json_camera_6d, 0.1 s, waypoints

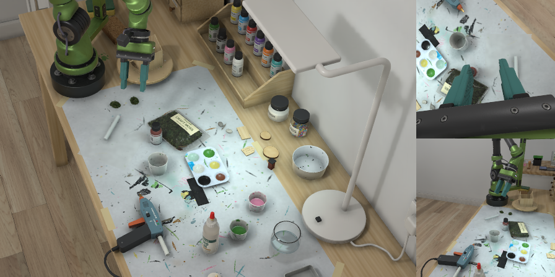R -203 -145 1887, -10 96 26, -99 -13 11, 42. Camera 1491, 4 -68 -73
{"arm": {"position": [-0.203, -0.145, 1.887], "rotation": [-0.138, 0.250, -0.958, -0.986, -0.131, 0.108], "gripper": 0.042}}

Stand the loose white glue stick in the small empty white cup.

{"arm": {"position": [-0.248, -0.103, 1.941], "rotation": [-0.252, 0.729, -0.637, -0.968, -0.179, 0.178], "gripper": 0.042}}
